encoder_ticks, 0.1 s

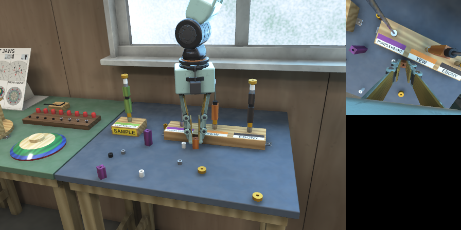R joints 10 45 109 0 25 64, 753 -134 47, 0 0 -100, -96 -27 0, 19. Torso joints 156. Base. Camera 562 721 515, 27 -87 -41, -96 -28 -5
2167,2561,3294,2045,2336,2778,19,156,0,0,2048

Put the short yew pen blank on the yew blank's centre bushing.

2167,2551,3295,2045,2345,2778,12,156,0,0,2048
